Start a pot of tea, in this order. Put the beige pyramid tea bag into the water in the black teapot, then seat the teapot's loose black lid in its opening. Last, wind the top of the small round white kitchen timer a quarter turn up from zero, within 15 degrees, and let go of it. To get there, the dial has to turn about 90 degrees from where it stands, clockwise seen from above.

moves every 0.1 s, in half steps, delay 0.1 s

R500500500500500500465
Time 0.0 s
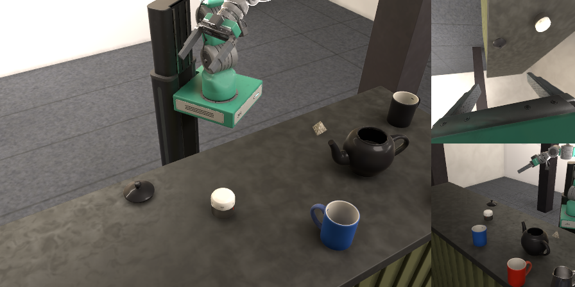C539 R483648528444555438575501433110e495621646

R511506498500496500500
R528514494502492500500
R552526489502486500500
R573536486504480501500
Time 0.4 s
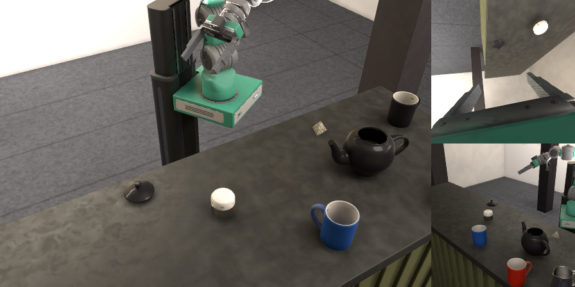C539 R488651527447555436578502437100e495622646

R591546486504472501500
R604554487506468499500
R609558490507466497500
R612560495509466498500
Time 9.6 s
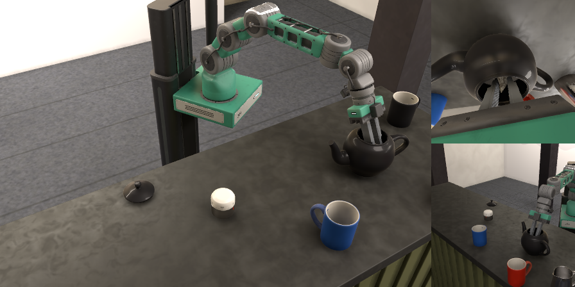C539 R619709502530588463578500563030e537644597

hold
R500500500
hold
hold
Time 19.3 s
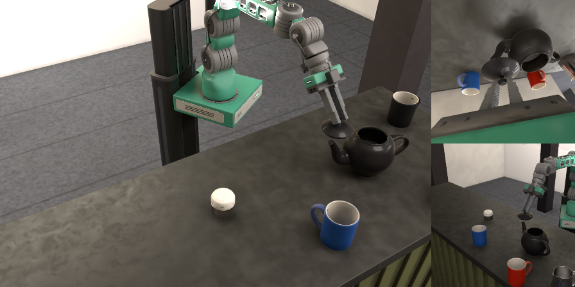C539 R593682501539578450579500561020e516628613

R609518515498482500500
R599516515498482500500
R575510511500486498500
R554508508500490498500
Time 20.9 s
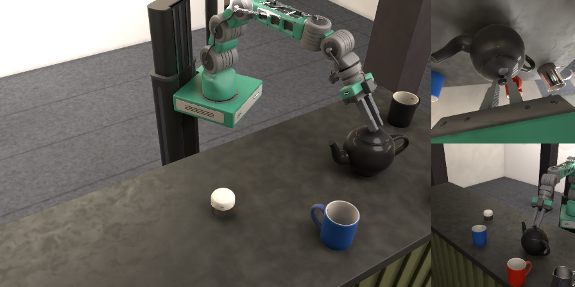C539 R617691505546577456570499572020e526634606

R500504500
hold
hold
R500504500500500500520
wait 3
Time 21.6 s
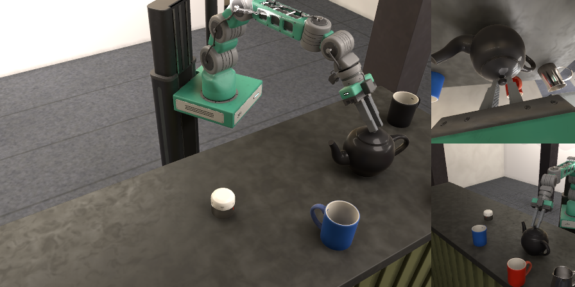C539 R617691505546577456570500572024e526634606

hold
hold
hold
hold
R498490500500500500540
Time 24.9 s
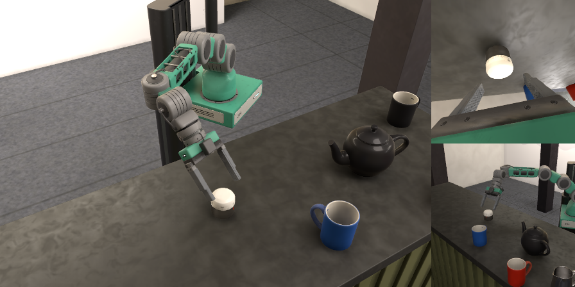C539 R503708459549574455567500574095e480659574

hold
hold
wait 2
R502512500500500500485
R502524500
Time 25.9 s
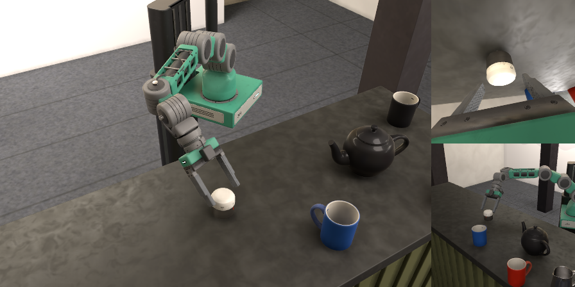C539 R504715459549574455567500574081e480658575

R500508500
hold
hold
R500500500500500500460
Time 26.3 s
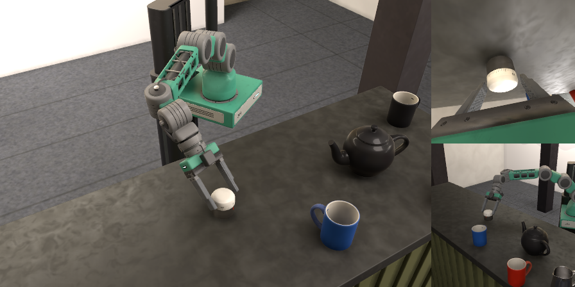C539 R504717459549574455567500574080e480658575

R500500500500500500460
R500500500500500500460
hold
R500498502500500500460
R500500500500500500490
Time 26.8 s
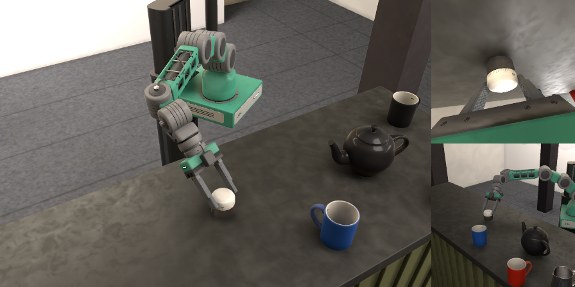C539 R504717459549574455567500574066e480658575

R500500500500500500490
R502506499500500500490
R504514499
R504518499
R504524499500502500500
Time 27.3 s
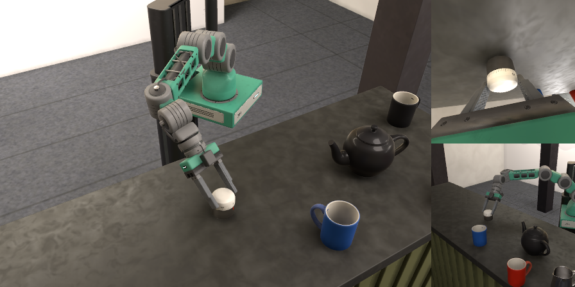C539 R504717459549574455568500574066e481658575

R505524497502510500500
R503524497502518500500e521462523
R503524497500528500500e531448534
R501524496502536500500e534448539
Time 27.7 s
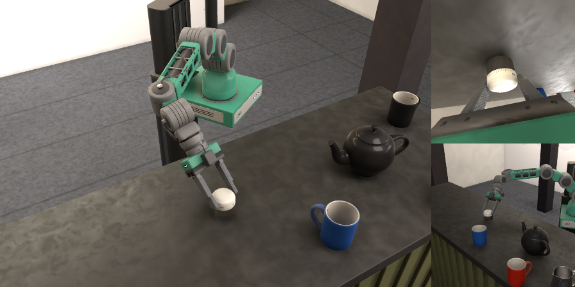C539 R504717458545574450573500568066e484651579

R499524498502540500500e536454539
R499524498502540500500e536462533
R498524500504540501500e536470529
R498524500504540501500e533476524
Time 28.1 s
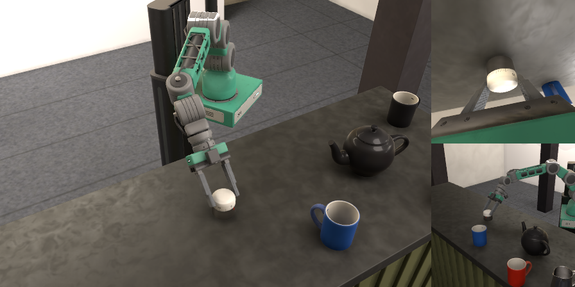C539 R503717458531573439589500546066e491643587

R498524501504540501500e532482520
R498524501504540501500e532486513
R498524501504540499500e533492510
R498524501504540499500e532496503
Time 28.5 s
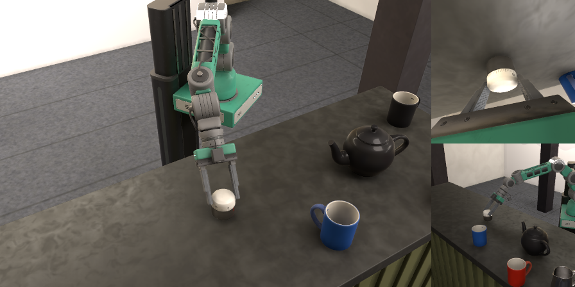C539 R503717457513573433598500520066e498639591

R498524501504540499500e531502499
R497524503504540499500e530506495
R497524503504540499500e531510491
R497524503504540499500e530514484
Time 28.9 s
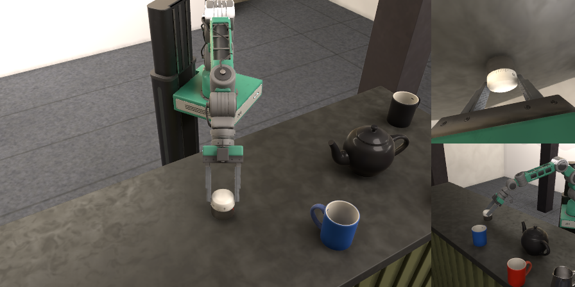C539 R502717457494573432600500492066e504639591

R497524503505540497500e532518479
R497524503505540497500e531522474
R497524503505540497500e531528470
R497524503505540497500e532534466
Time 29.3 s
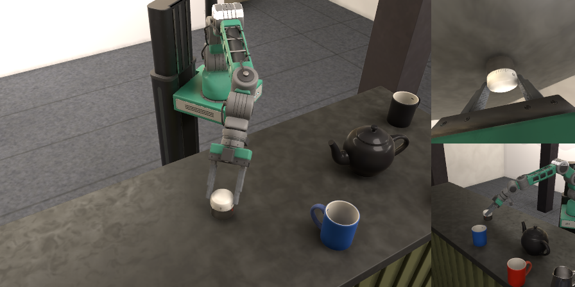C539 R501717457476573436594500465066e510642588

R497524503505540497500e533540463
R497524503503540497500e532546460
R497524503503540497500e533554454
R497524503503540497500
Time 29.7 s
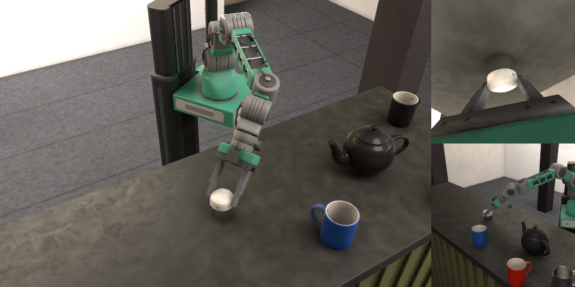C539 R500717458459573445581500441066e518650580

R498524501503534497500
R498524501503526497500
R498524501503516497500
hold
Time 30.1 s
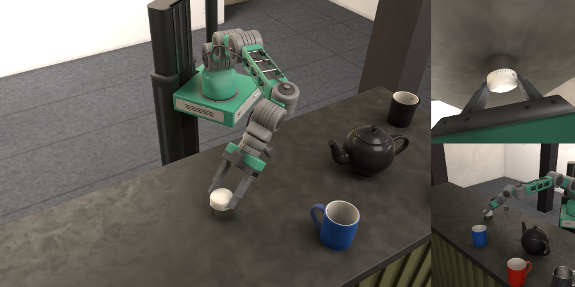C539 R500717459449573455566500425066e523661573

hold
hold
R500514500
R500504500503500497519
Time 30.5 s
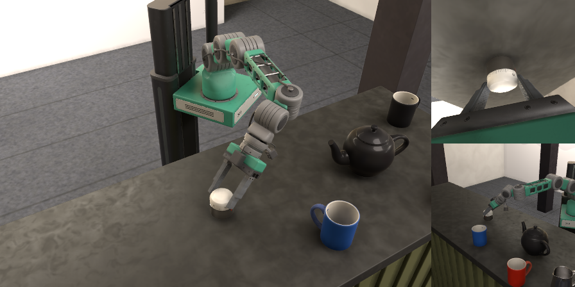C539 R500717459448573456565500424066e524662573

R502502500
hold
hold
R500502500
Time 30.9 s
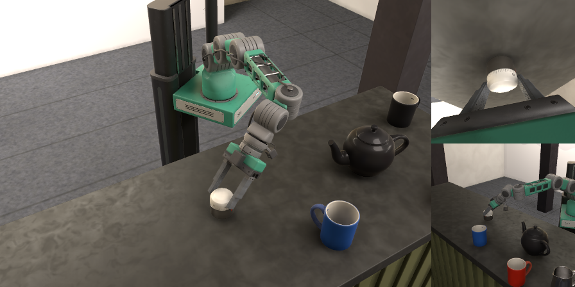C539 R500718459449574456565501424076e523662573

hold
R500496502500500498525
R505486505
R512474511
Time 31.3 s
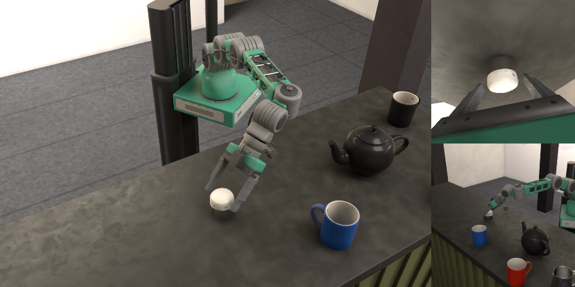C539 R500717459449575457565500424102e523661573

R520458519
R522448530
R518440545
R516438557
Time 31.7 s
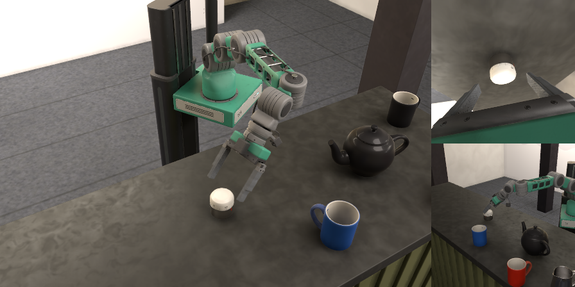C539 R504707465450575456565500424110e524655577

R511444558
R509454551
R506470538
R504478528
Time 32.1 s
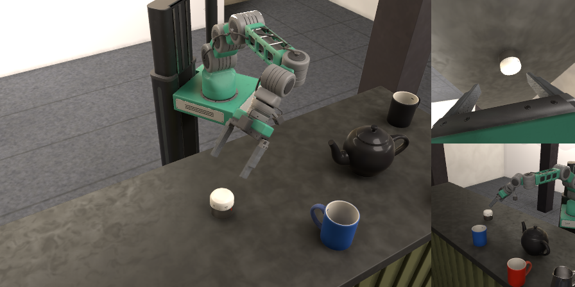C539 R506697475450574456565500424110e523644587

R501490515
hold
hold
hold
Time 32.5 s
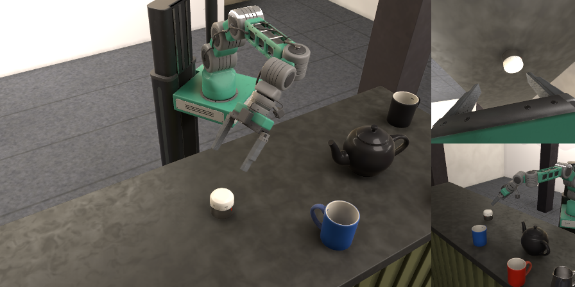C539 R506696477449575457565500424110e523643588

hold
hold
hold
hold
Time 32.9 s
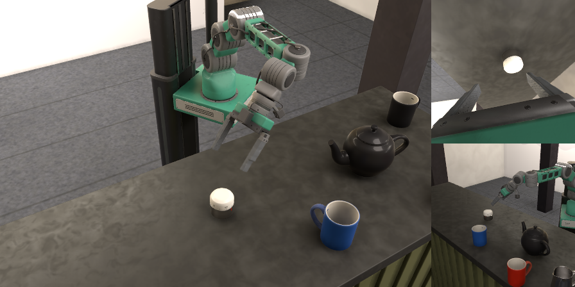C539 R506696477449575457565500424110e523643588

hold
hold
hold
hold
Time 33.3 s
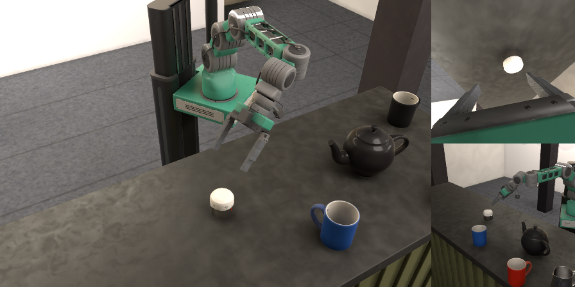C539 R506696477449575457565500424110e523643588

done
